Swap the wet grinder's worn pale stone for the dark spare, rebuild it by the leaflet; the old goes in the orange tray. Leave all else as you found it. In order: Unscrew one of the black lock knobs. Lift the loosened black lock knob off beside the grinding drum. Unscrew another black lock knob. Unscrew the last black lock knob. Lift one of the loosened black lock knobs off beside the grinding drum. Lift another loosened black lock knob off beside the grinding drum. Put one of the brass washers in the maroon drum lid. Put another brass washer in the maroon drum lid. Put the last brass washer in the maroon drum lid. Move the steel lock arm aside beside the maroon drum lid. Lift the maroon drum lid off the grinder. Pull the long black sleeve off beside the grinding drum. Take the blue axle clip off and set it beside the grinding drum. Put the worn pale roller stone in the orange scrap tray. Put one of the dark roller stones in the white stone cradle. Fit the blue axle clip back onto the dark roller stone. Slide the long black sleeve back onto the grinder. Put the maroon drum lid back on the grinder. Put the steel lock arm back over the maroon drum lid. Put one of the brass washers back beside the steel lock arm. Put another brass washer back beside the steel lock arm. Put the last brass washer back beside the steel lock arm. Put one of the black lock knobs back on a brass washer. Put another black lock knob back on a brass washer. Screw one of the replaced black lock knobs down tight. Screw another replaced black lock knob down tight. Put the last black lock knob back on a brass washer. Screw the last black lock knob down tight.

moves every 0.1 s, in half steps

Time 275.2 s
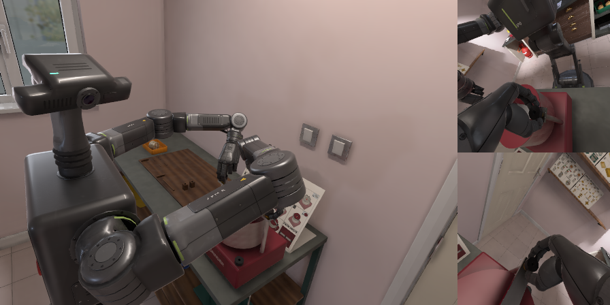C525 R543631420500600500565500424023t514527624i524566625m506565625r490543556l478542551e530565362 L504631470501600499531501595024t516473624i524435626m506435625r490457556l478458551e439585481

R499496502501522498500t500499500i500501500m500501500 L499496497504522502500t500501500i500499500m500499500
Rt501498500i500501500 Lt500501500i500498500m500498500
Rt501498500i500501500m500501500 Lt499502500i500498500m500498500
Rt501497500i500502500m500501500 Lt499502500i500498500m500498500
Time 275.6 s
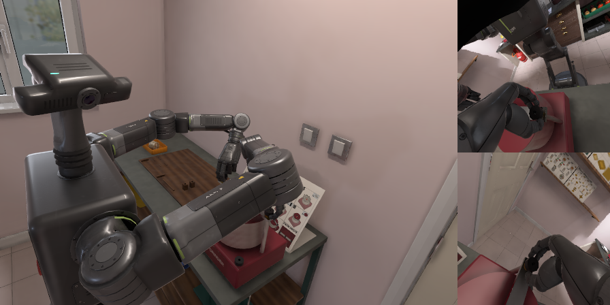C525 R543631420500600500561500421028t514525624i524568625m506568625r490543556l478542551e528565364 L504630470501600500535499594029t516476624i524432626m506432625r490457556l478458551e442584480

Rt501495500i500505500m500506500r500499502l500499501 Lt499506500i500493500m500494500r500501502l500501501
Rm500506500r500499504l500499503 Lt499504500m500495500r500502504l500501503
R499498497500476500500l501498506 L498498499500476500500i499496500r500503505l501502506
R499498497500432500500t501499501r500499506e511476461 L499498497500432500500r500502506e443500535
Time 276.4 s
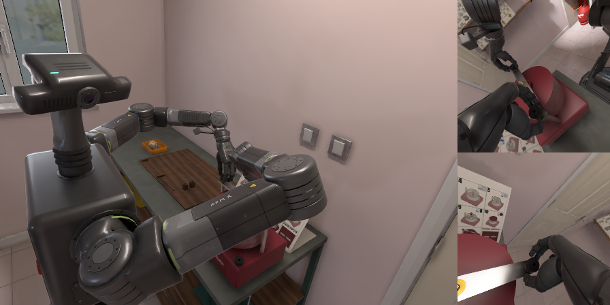C525 R543630420500600499600500505038t515520625i524573625m506573625r490540565l478539557e534560347 L504630470499600501444499583038t515480624i523426626m506427625r490459565l478461558e419583490

R502500496502400501500l500500502 L500498496499398497500l500500502e423464514
R502500496501412503500r500500501 L502496496499410497500r500500501l500500502
R502498496502420501500 L501498498499420497500e460452497
R501498498502424501500l501500501 L499498497499424497500
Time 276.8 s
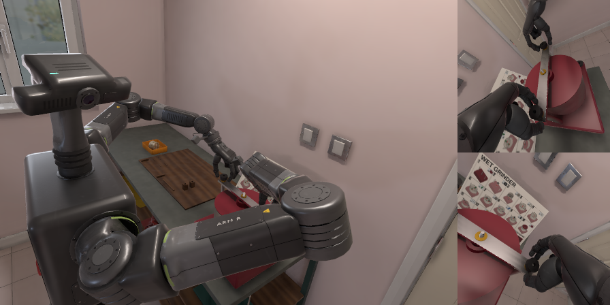C525 R543631420501600499575500566038t515520625i524573625m506573625r490540566l478539559e539563329 L504631470500600500405500530038t515480624i523426626m506427625r490459566l478461560e406574492

R501498498500428500500e505510450 L497496497500426500500
R501498498499430502500 L499496497500428500500
R501498498501430503500e507518468 L499498497500428500500e514484493
R501500498502430501500 L499498497500428500500e521514502
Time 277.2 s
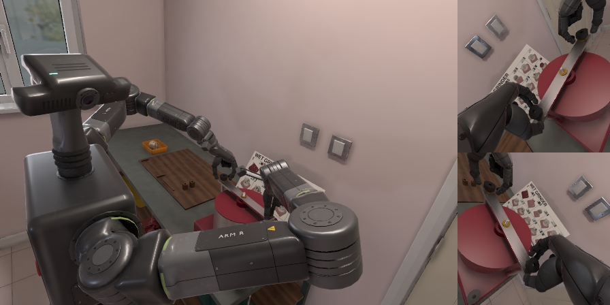C525 R543631420500600499537501593038t515520625i524573625m506573625r490540566l479539560e540566320 L504630470500600500401500483038t515480624i523426626m506427625r490459566l478461560e406566489

R500498500502430501500e512548486 L500498500501428498500e532518500
R500498500500426500500e519578497 L500498500501426498500
R499498497500422500500e518592514 L500498500500420500500
R500500496500416500500e513594531 L499498497499416502500
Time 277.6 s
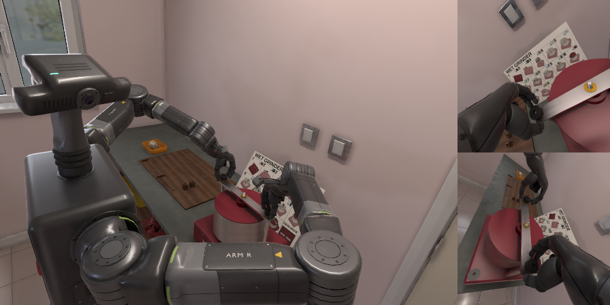C525 R543630420501600499474501596038t515520625i524573625m506573625r490540566l479539560e544581320 L504630470501600500432500427038t515480624i523426626m506427625r490459566l478461560e415566488

R499500497500406500500e505580561 L499498497499406502500
R498500499499396502500t500503500i499498500m500498500 L498498499500396500500t500498500i500504499m500501500
R497498501500390500500t500506500i499495500m500495500 L498500499500390500500t500495500i500507499m500505500
R497498501500388500500i500495500m500495500 L496500498499388502500t500495500e587508451
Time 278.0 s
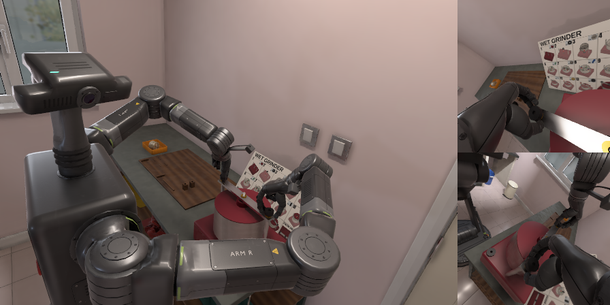C525 R544631420500600500413500550031t515524625i523570626m506570625r490540566l479539560e543593336 L505630470501600500503500400032t515477624i523431625m506429625r490459566l478461560e433564480

R496498500498390499500t500505500i500495500m500495500 L494498498499390502500t500495500i500504500m500505500e580494442
R496496500499392497500t500505500i500495500m500495500 L495498496499392502500t500495500i500504500m500505500e571484436
R496494500499428497500t500501500i500494500m500495500 L497496497499428502500t500501500i500499500m500505500
R496494498497472497500t500504499i500497499m500499499 L496496498499472502500t501499500i501500500m501500500
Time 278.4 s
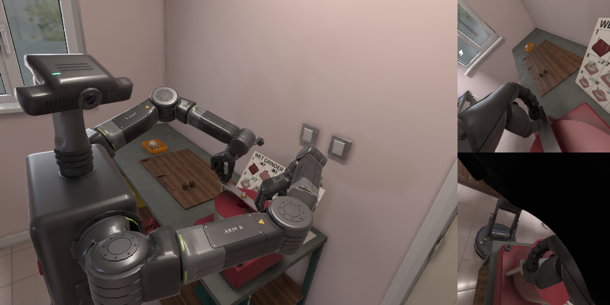C525 R543631420499600501400499491026t516525625i524567626m506566626r490540566l479539560e537591357 L505630470500600501560500420027t515475625i524433625m506433626r490459566l478461560e447562469

R496496498497494497500t500513496i499494498m500496498r500500498l500500499 Lt501491498i500503499m500504498r500500499l501500499
R499496497499502497500t500522493i498491497m500493496r500500497l500500497 L497498497500502500500t502481495i499508498m500507497r500500497l501500497
R499496497501536498500t501525492i498489497m500490496e514500467 L499498497500538500500t502477493i498510497m499509496e484486507
R498496499501582498500r500500497 L498498499500582500500t501484495i499507498m500507497r500500497
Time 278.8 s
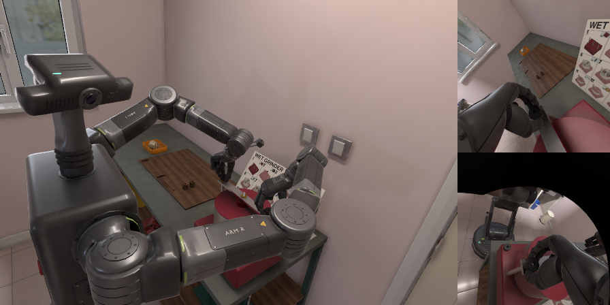C525 R544631420500600500400500499023t515528624i524566625m506566625r490540563l479539557e538591355 L504631470500600500553500415024t516473624i524434625m506434625r490459563l479461557e446561469

R496496498501606498500i498488496m500489496r500500497l501501498e534510391 L496498498500604500500t500485496r500500497l501500497
R496496498500610500500l501501498 L498498499500608500500t500483495i499508498m500508497
R498496499500608500500r500500497l501501498 L497498501498608499500t500481494i499510497m499510496r500500497
R497496501503606499500t504524492i498489497l500500498e510484407 L497498501498604499500t501479493i498511497m499511496r500500497l500500498
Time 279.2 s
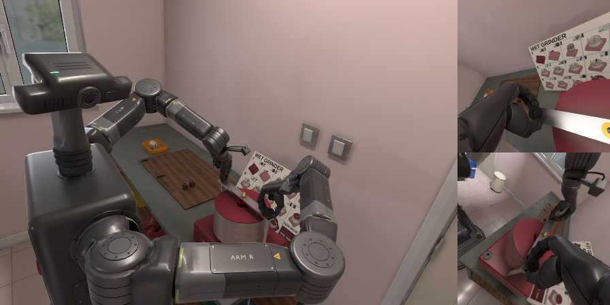C525 R544631420500600498437501577023t514527624i524566625m507566625r490540560l479540555e544592332 L504631470500600500466500406024t515473624i524434625m506434625r490460560l479461554e430558479

R497494501503602499500m499489496r500501497l500500498e503464419 L497496501501600498500l500500498
R498494499503592499500 L498496499501592498500t501478493r500499497l500499498
R497496501503586499500t504524492r499501498l500501498 L498498499500584500500
R497496501503584499500e495458481 L497496501498582499500
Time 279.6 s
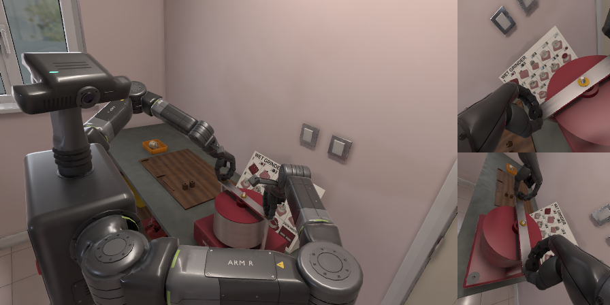C525 R544631420500600499501501600023t514527624i524566625m506565625r490541557l479541552e544585319 L504631470500600501414500449024t516473624i523434625m505434625r491459557l479460552e414563487

R497494501500584500500 L497498501498582499500t500481495i499509498m500509497r499499499l500499499
R498494499500580500500t504524492m500490496r500501499l500501499e494458515 L498498499500578500500t500482495e464524513
R497496501501576498500 L498496499500576500500t500480494r499499499
R498496499501572498500 L498496499500572500500t500478493i499510497m500510496r500498499l500499499
